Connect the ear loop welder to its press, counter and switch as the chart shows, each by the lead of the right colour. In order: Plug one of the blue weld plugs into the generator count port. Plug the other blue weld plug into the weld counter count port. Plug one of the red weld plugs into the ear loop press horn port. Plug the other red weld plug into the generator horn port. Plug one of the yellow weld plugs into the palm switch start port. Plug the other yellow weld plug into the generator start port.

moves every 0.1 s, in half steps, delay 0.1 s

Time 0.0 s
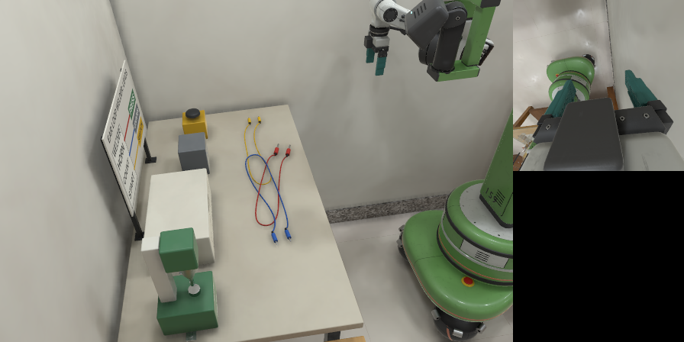C540 R597691606500600500488500599094e673666582

hold
R500494500
R500480500e500482500
R500464500e500464500
R500452500e500452502
R500448500e501452504
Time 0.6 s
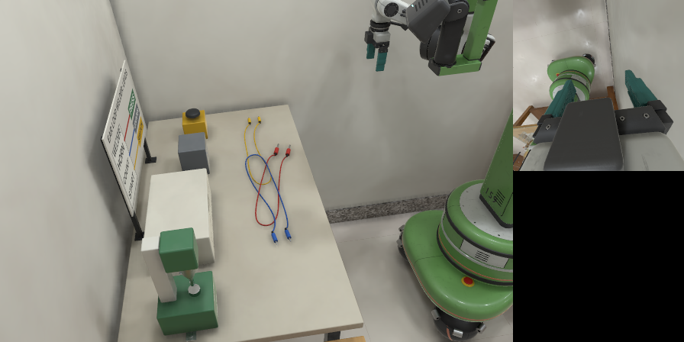C540 R597686606500600500488500599094e672663582

R500452500e500456502
R500458500e500460500
R500466500e500464498
R500478500e501474494
hold
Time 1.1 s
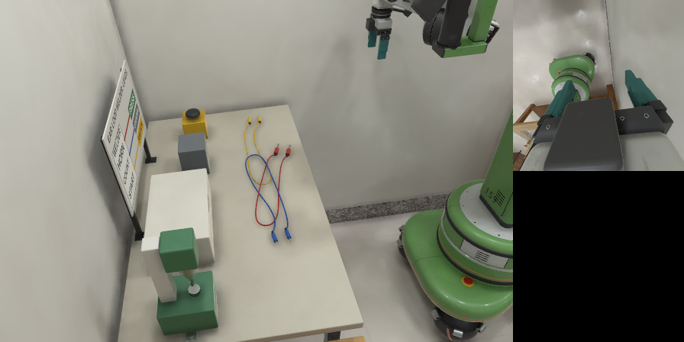C540 R597675606500600500488500599094e672651582

hold
hold
hold
hold
hold
B505501500
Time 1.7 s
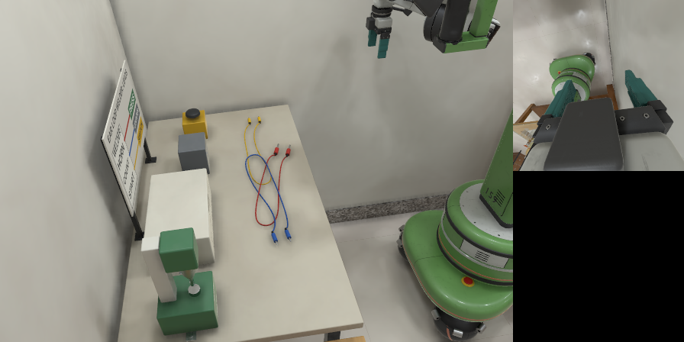C540 R597674606500600500488500599094e673650582

B513503500
B521505501
B528507501
B533508500
B538509501
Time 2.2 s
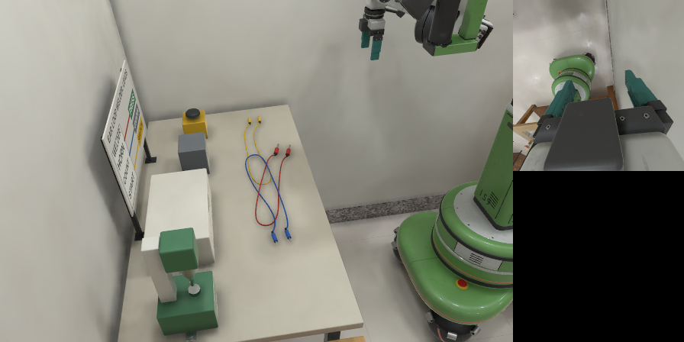C540 R589674603499600500488500599094e664650579

B541509501
B541509501
B539509501
B535509501
B530507501
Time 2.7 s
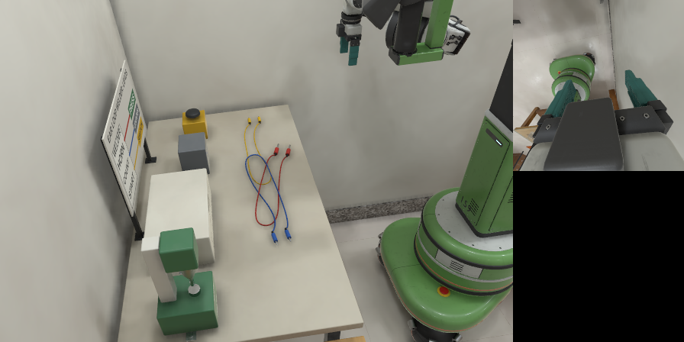C540 R568674595500600500487500599094e643650571

B523505500
B515503500
hold
hold
hold
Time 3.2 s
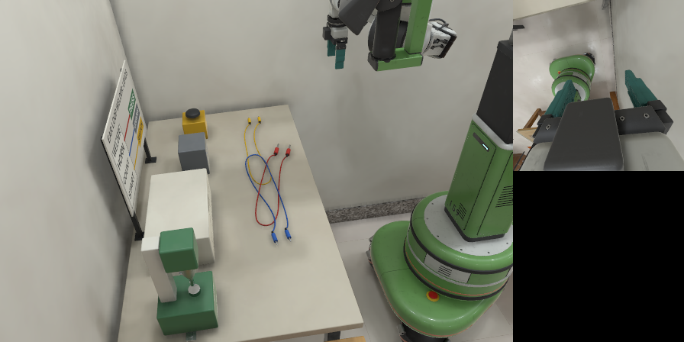C540 R557674591500600500487500599094e633650567

hold
E500502
E501516
E503533
E503541
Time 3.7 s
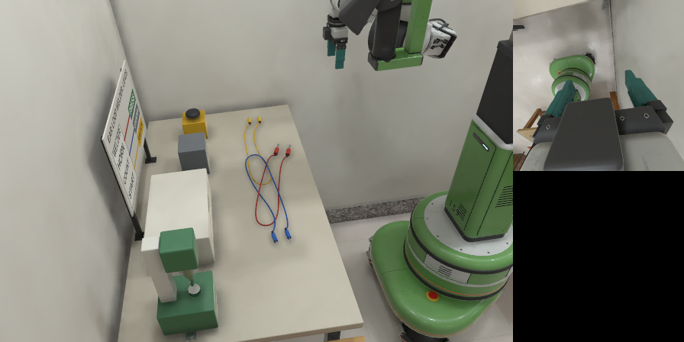C540 R557674591500600500487500599094e633650567

E503532
hold
hold
hold
hold
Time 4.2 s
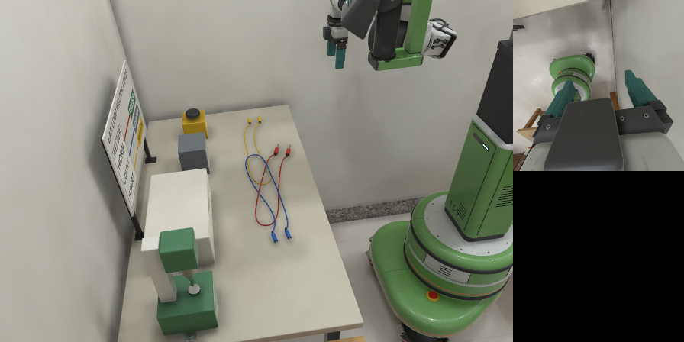C540 R557674591500600500487500599094e633650567

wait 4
R496502501500498502500
R492504499
R486506499499496504500e490516500
R481508497499494506500e487526496
R477510498499494508500e483532495
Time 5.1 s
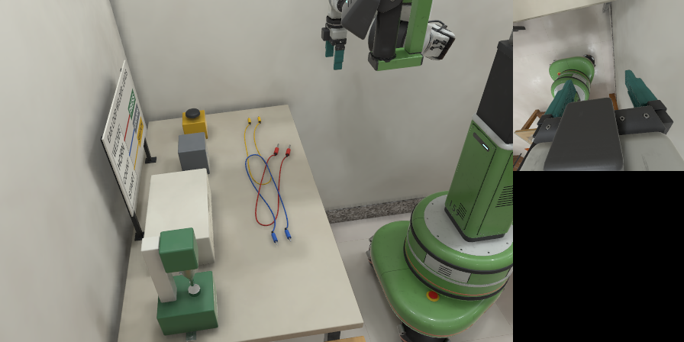C540 R555675591497600500485500599094e632651567

R473512497502494510500e482534493
R467516496500492512500e480540490
R462518495501490514500e475544488
R460518493501490514500e471548487
R455518490501488516500e466552484
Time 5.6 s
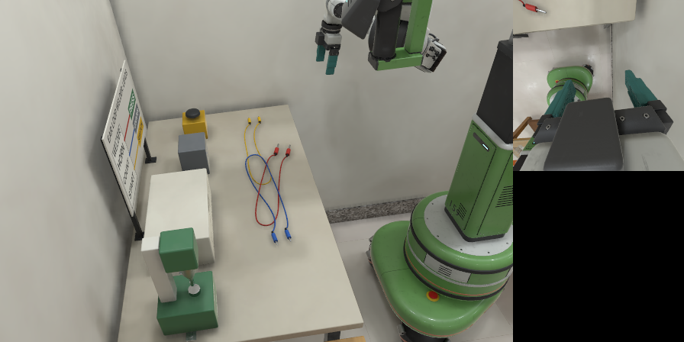C540 R547679590487599499478498598094e627661565

R451520489501488516500e464554480
R449522487501488518500e459556477
R445522486501488518500e456560472
R444522482502488520500e451562466
R441522478502488520500e448562463
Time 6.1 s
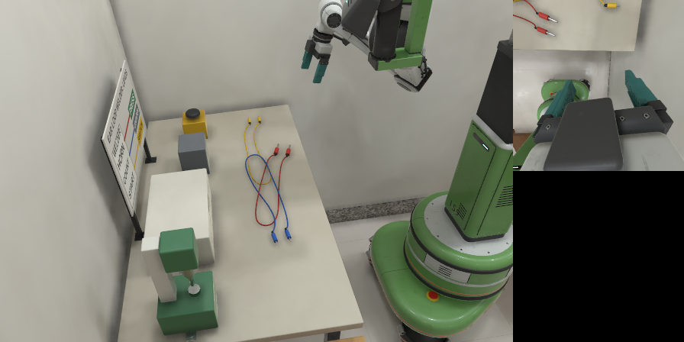C540 R534685587472596498468493595094e617675560

R439522477502488520500e445562457
R438522473504488520500e442558452
R437522469504488520500e441558444
R437522465502488520500e438556438
R438522463502490520500e437554432
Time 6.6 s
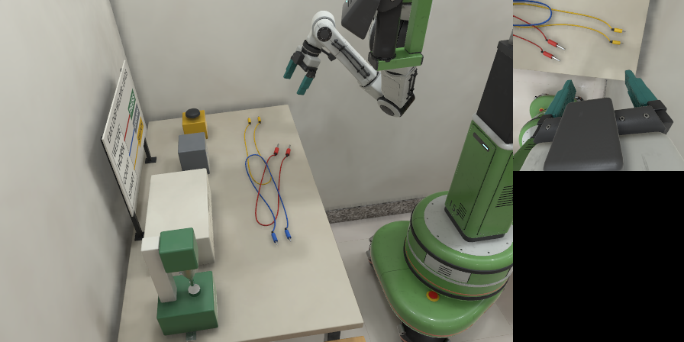C540 R518691580455589495460484590094e602691549

R439522458502490520500e438550426
R439522454502490520500e436544420
R440522450503492518500e435538414
R443522445503492516500e437534410
R447520443503492516500e438526406
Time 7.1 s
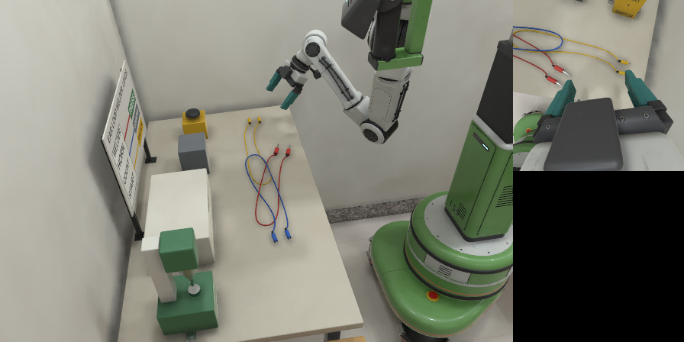C540 R502697568441581492455476586094e586703529

R450520440501492514500e439518401
R452520436500492512500
R455520431500494510500
R459518430501494508500e450498395
R464516425501494508500e456492396
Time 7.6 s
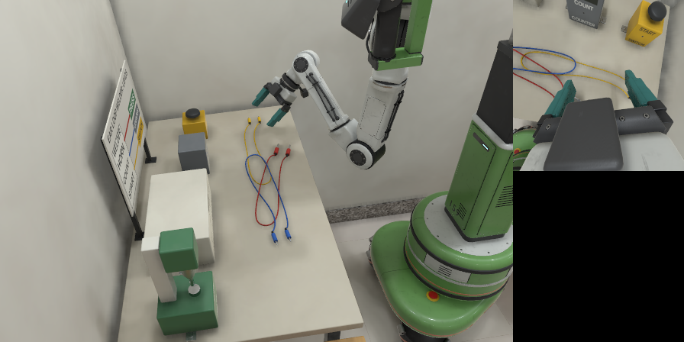C540 R489702551433573488453470583094e570707503

R468516425499492506500e463484397
R471516422499492504500e465478399
R475514421500492502500e467472400
R479512418500494502500e474468401
R483508418498492502500e478462404
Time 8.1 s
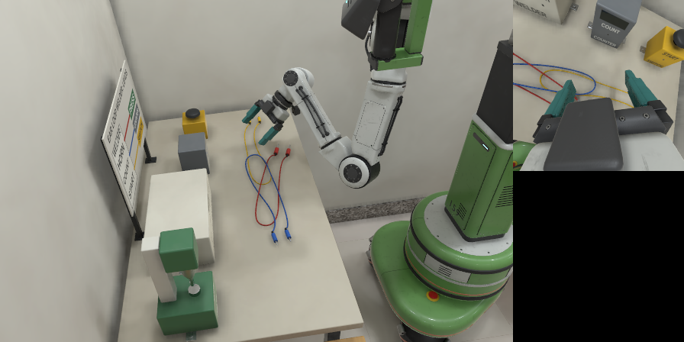C540 R481706531431570484449467579094e560702476

R487508419498492500500e481458410
R489506421500490498500e484454415
R493504420500490498500e489452421
R496502423500490498500e492450424
R498502425497490496500e493450430
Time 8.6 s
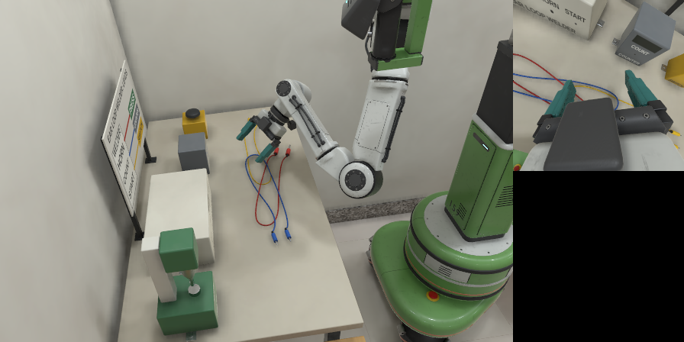C540 R478708510432570478442468575094e555691453

R501500429497490496500e497448438
R504498432499490496500e499450441
R506496436499490496500e500452447
R507496440497490496500e501454453
R506496446498490498500e503454459
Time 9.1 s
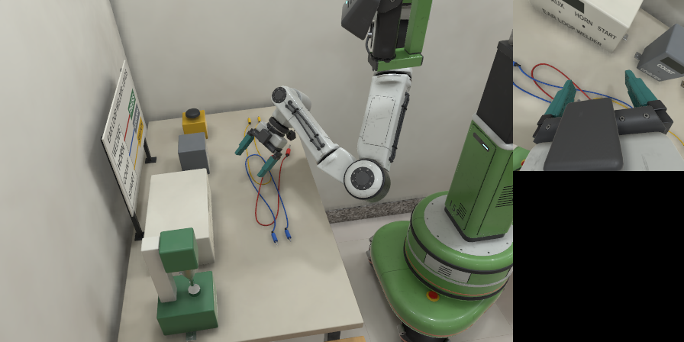C540 R479708492436571471435471570094e555678437

R507496450500492498500e506458464
R508494456499492496500e504464469
R507494462499492496500e503468473
R506494466500494498500e502468477
R505496473500494500500e503474481
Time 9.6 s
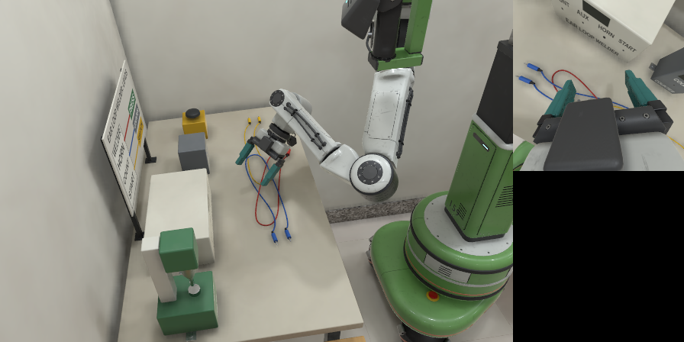C540 R481707480440572466429473565094e556667428

R506496479500496498500e502482487
R505496485e502486491
R502496491500498500500e501492494
R502498498
hold
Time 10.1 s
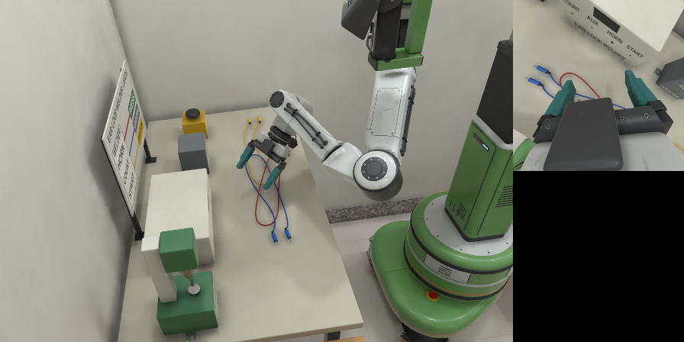C540 R482706476442573464427473563094e556663424

hold
R504508489501496496460
R512518475506488491460
R524532453513476481460
R537542434520466476500
R549544422525454471460e561514499
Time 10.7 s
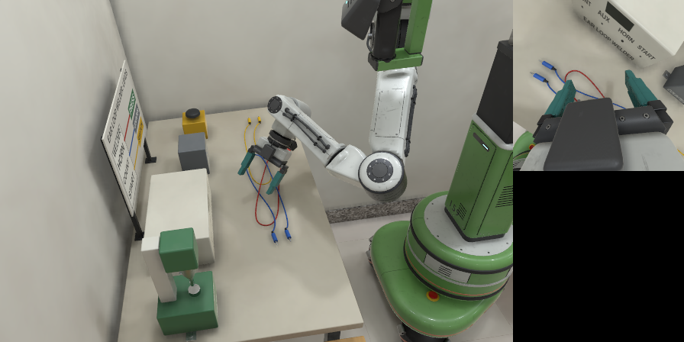C540 R484709471450578462420476555092e560664424

R558540418529446470460e560516503
R561532422529442472460e558520508
R560522430530440476462e551520511
R552510442527442479500e532496496
R542504454523450483500e519474482
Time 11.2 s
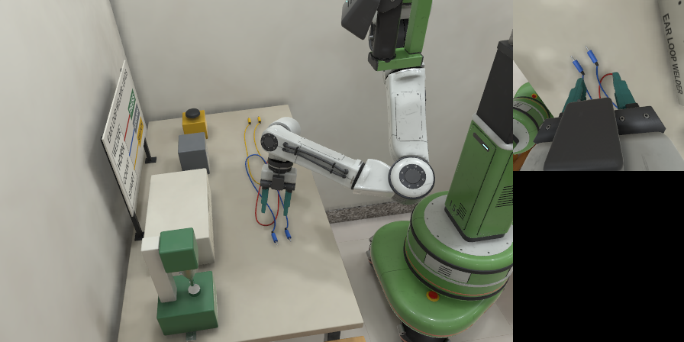C540 R498719451488595470401490507047e576669425

R530498466516462489500e510464476
R518496478511476494500e506468479
R508498490506488497500e502480487
hold
hold
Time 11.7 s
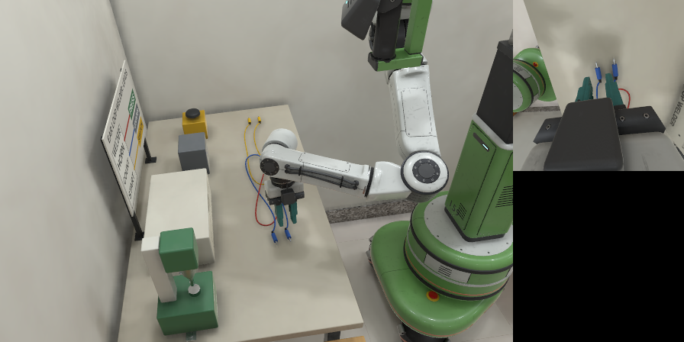C540 R505719443504598483403500476027e579662420

hold
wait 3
R500514502
R500530502
R500548502
R503556504500498500500
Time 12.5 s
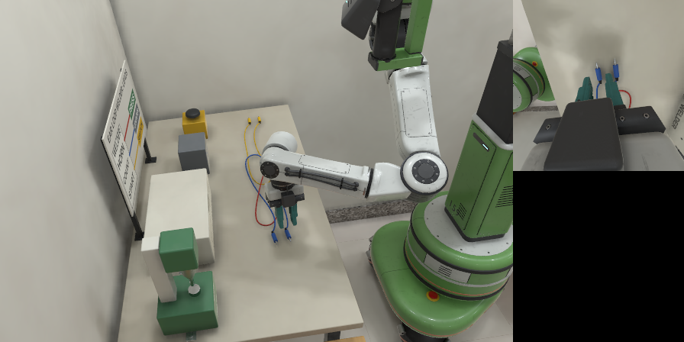C540 R505722443504598483403500476027e579663421

R503548504
R500532502e501508506
R500518500
R500510500
hold
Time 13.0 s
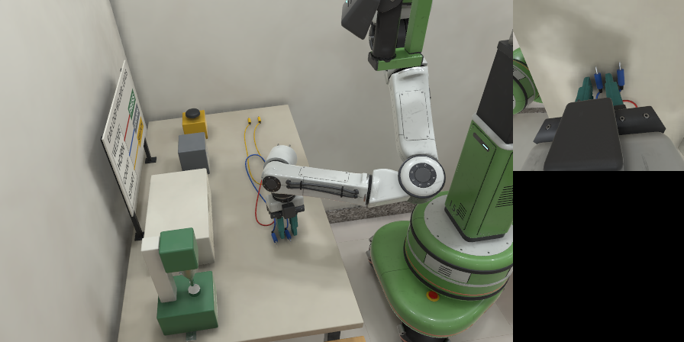C540 R506733444505598483403500475027e580667424

hold
R500504500500500500473
hold
hold
hold
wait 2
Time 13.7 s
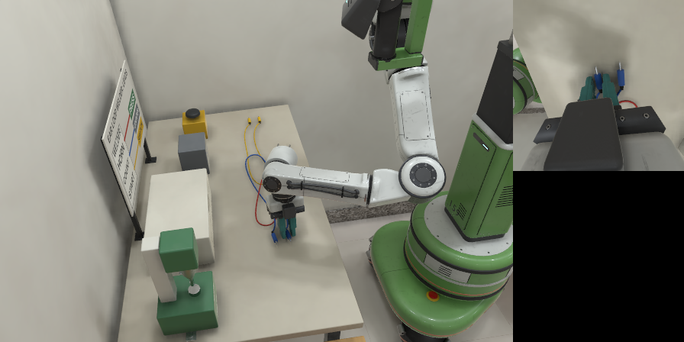C540 R506733444504598483403500475014e580667424

hold
hold
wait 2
R500492500
R498480500
R496460499500504500500
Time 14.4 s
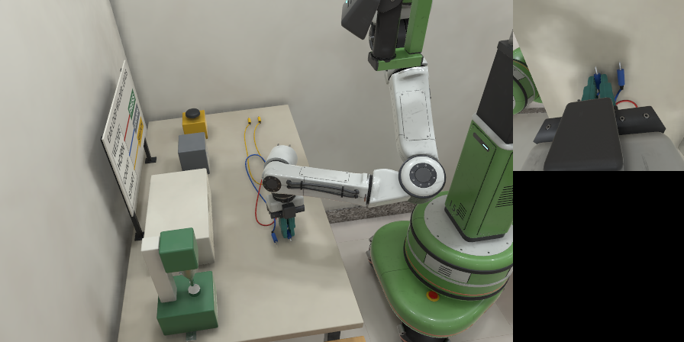C540 R506732444505598483403500475011e580667424

R491446496500510500500
R481446485500526500500
R467454478500542500500e476452472
R453470468500560498500e470446471
R442484462500572500500e469448475
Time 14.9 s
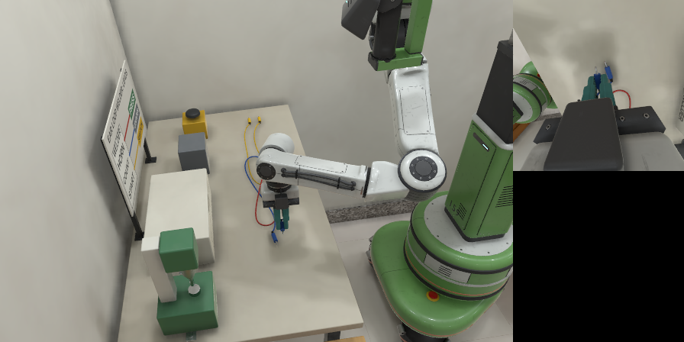C540 R499719439500598482400501504011e575657417

R435492459500578500500e472452479
R435494457500582500500e472456483
R435494457500584500500e473462487
R435494457500582502500e472468491
R435492459500582502500e470470493
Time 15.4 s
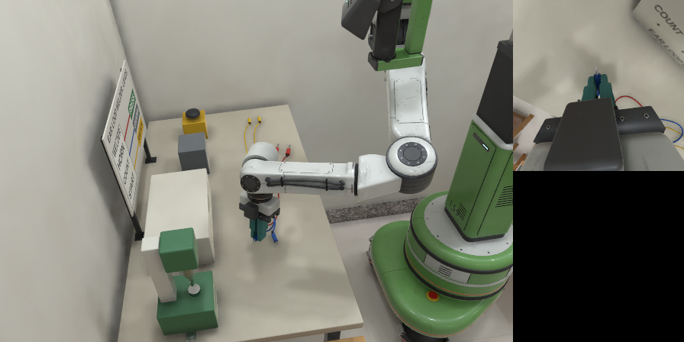C540 R484718429490598486424501565011e569648414

R435492459500582500500
R442494462500574500500
R451496468500564500500
R467496478500548502500
R479498486500530502500
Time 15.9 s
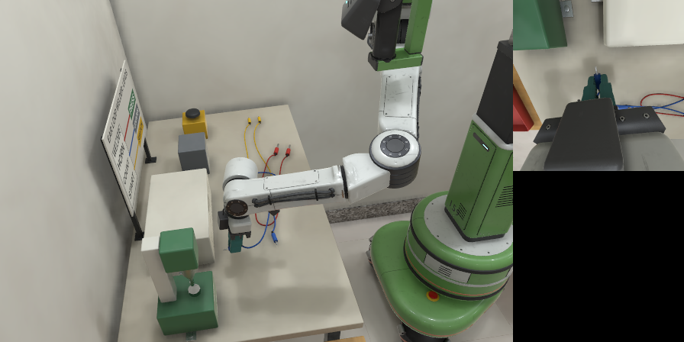C540 R469716420484599496478501598011e560642414

R491498494498514500500
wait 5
R500500500
hold
hold
hold
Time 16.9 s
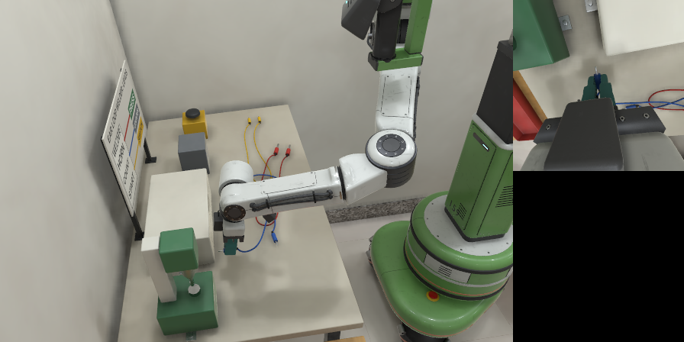C540 R467716419483598497488501599011e558642414

R498502513
R497504527
R493510548e487502505
R491512559e481502506
R490516555
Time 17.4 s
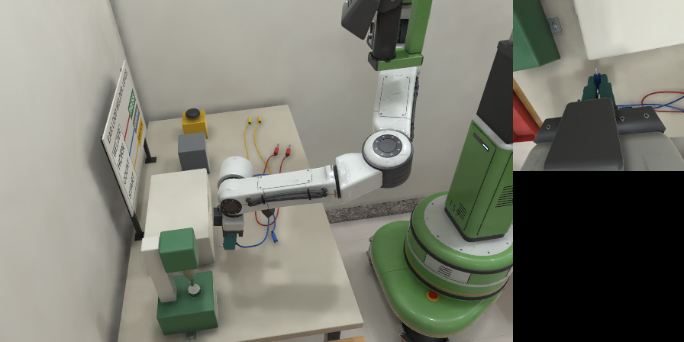C540 R466718426483598497488501599011e556643415

R492520542
R490520522
R487518508
R486510499
R486504499
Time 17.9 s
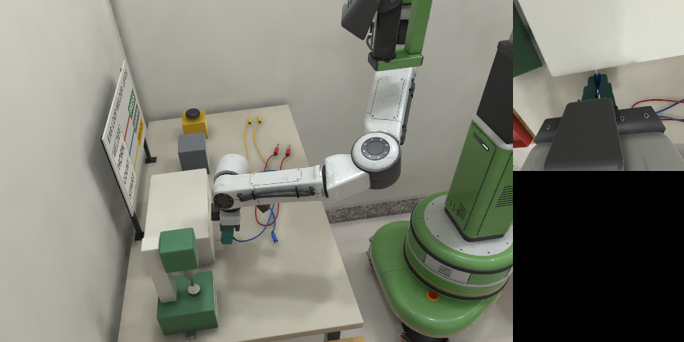C540 R463723433483599497488501599011e552646417

R486500499
R487498498
R490498500
R492500499
hold
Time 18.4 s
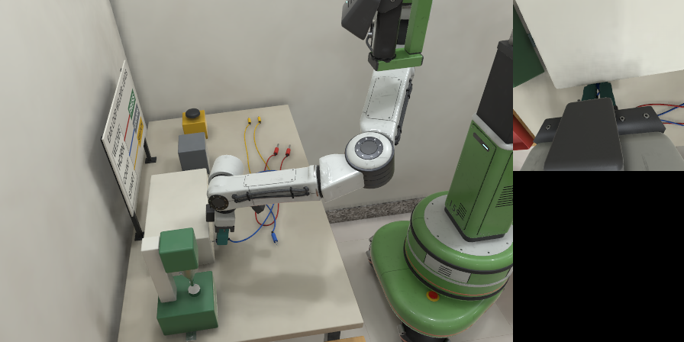C540 R460723432483599497488501599011e549646418

hold
R492500499
R484500499
R479500498
R477500498
R479500498
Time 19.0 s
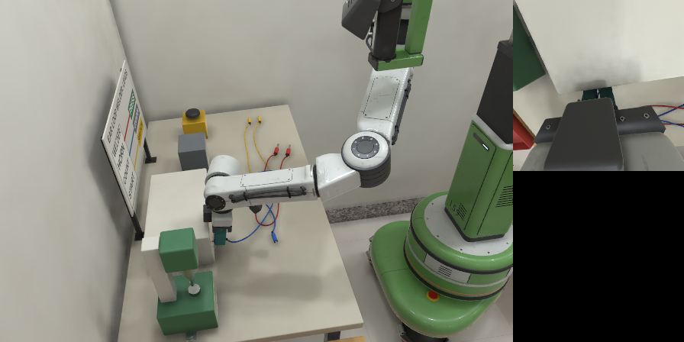C540 R459723432484599497488501599011e547646419

hold
hold
R494500499
R500500500
R502500500501500504500
R504500501
